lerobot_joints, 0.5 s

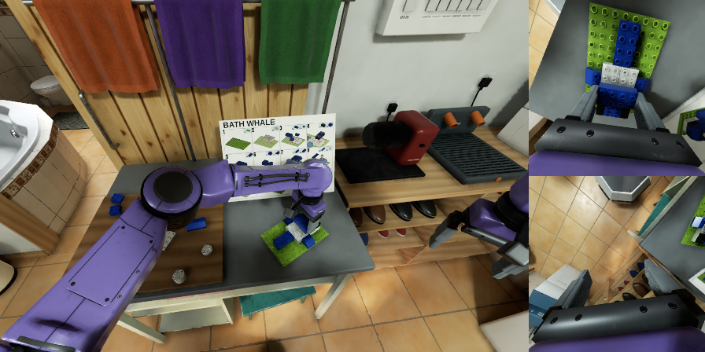R joints 151 96 52 128 43 144 -171, 351 -376 237, 0 0 -100, 50 86 0, 94. L joints 96 -7 67 60 -47 -87 37, 525 -91 57, 0 0 -100, 78 63 0, 62. Torso joints 760. Base. Camera 132 6 640, 71 5 -70, 7 -100 0
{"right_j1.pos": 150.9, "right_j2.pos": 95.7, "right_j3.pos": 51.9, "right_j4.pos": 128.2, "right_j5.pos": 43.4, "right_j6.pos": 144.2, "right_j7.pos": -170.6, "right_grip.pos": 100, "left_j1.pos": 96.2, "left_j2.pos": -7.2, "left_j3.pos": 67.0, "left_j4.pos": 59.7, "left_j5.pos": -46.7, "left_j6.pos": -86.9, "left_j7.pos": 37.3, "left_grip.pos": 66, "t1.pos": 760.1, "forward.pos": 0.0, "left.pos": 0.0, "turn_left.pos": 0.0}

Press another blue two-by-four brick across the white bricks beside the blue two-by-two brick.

{"right_j1.pos": 150.9, "right_j2.pos": 95.3, "right_j3.pos": 51.5, "right_j4.pos": 127.8, "right_j5.pos": 43.9, "right_j6.pos": 143.3, "right_j7.pos": -170.2, "right_grip.pos": 100, "left_j1.pos": 93.4, "left_j2.pos": -8.7, "left_j3.pos": 65.8, "left_j4.pos": 56.8, "left_j5.pos": -48.2, "left_j6.pos": -85.0, "left_j7.pos": 35.6, "left_grip.pos": 56, "t1.pos": 760.2, "forward.pos": 0.0, "left.pos": 0.0, "turn_left.pos": 0.0}
